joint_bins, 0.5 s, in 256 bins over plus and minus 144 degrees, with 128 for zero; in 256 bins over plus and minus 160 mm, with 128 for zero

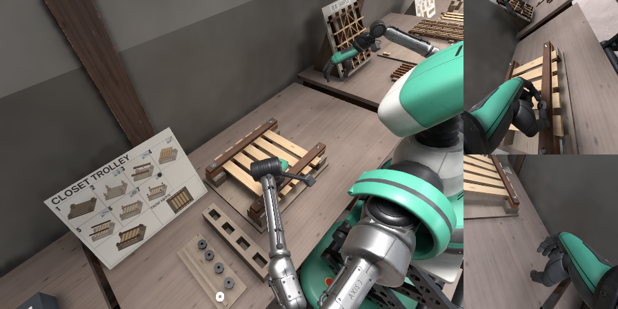R joints 113 86 -77 107 105 -74 -13, 506 -352 216, 0 0 -100, 82 57 0, 42, tips 15 18 124, 22 76 126, 4 75 125, -13 76 122, -28 78 110. L joints 94 97 -68 138 114 -63 -27, 370 217 138, 0 1 -100, -41 91 1, 10, tips 18 -29 107, 18 -63 108, 7 -45 65, -10 -43 58, -22 -41 53. Torso joints 139. Base. Camera 127 580 758, 54 -41 -73, -69 -72 -10

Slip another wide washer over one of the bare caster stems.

128 128 128 128 128 128 128 113 128 128 128 128 128 128 128 128 128 128 128 128 128 128 128 131 99 126 126 113 126 150 0 128 128 128 128 128 128 128 128 128 128 128 128 128 128 128 128 128 128 128
